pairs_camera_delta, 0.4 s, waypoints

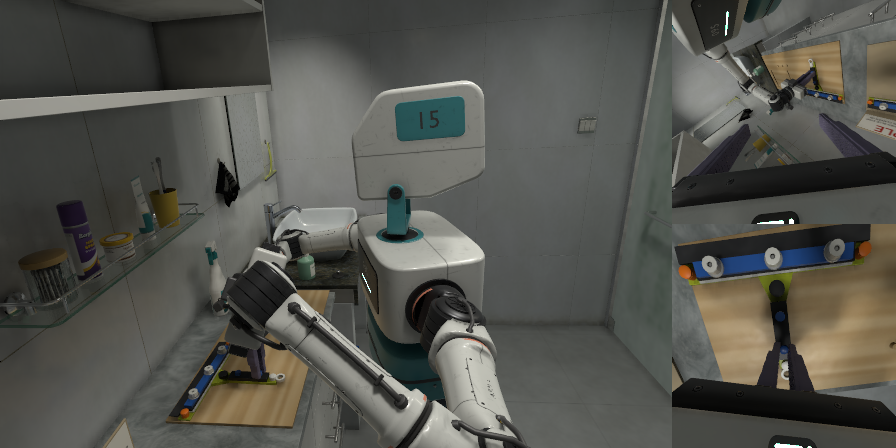R -209 396 1102, 7 94 34, 39 -34 86, 15. L -145 129 699, -24 19 95, -27 93 -26, 128. Base. Camera 765, -7 -94 -33

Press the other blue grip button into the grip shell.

R: position x=-2 y=+3 z=+2 rotation rx=-0.4 ry=-0.1 rz=+0.1 grip=-7 | L: position x=-1 y=+1 z=+0 rotation rx=+0.0 ry=+0.0 rz=-0.1 | base forward=+0 left=+0 turn_left=+0.0
